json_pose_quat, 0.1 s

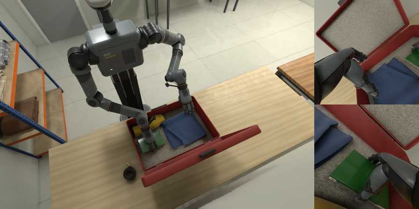R 494 2 24, 0 0 -100, 100 -2 0, 96, tips 17 -14 121, 30 110 121, 6 110 121, -18 110 120. L 452 270 263, 17 -1 -99, -98 7 -17, 96, tips 17 13 122, 29 -105 124, 6 -107 124, -18 -107 121. Base. Camera 883 -83 1172, -50 19 -85, 41 91 -4
{"right": {"position": [0.494, 0.002, 0.024], "rotation": [0.000, 0.715, 0.699, -0.001], "gripper": 0.096, "thumb": [0.017, -0.014, 0.121], "index": [0.030, 0.110, 0.121], "middle": [0.006, 0.110, 0.121], "ring": [-0.018, 0.110, 0.120]}, "left": {"position": [0.452, 0.270, 0.263], "rotation": [0.059, -0.677, 0.731, -0.064], "gripper": 0.096, "thumb": [0.017, 0.013, 0.122], "index": [0.029, -0.105, 0.124], "middle": [0.006, -0.107, 0.124], "ring": [-0.018, -0.107, 0.121]}, "base": [0.000, 0.000, 0.000]}

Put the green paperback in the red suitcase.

{"right": {"rotation": [0.000, 0.715, 0.700, 0.000], "gripper": 0.095, "thumb": [0.017, -0.012, 0.122], "index": [0.030, 0.108, 0.122], "middle": [0.006, 0.109, 0.121], "ring": [-0.018, 0.109, 0.120]}, "left": {"index": [0.029, -0.106, 0.124], "middle": [0.006, -0.106, 0.124], "ring": [-0.018, -0.106, 0.121]}}
